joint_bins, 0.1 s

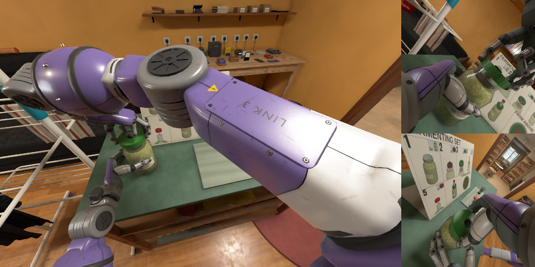R joints 123 -17 -103 47 -94 115 -33, 533 61 175, 0 0 -100, 2 -100 0, 74, tips 16 2 124, 24 91 126, 6 91 125, -10 42 57. L joints 20 11 -11 113 31 -22 65, 529 66 91, 50 -85 -14, -86 -50 0, 90, tips 15 3 125, 21 -102 125, 4 -101 126, -13 -100 122. Torso joints 425. Base. Head -23 44. Camera 164 -30 490, 66 -28 -70, -38 -92 0

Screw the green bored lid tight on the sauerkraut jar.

128 127 128 124 128 129 128 201 128 127 128 128 129 128 128 129 128 128 128 128 128 128 128 128 128 128 128 199 128 128 128 128 128 128 128 128 128 128 128 128 128 128 128 128 128 128
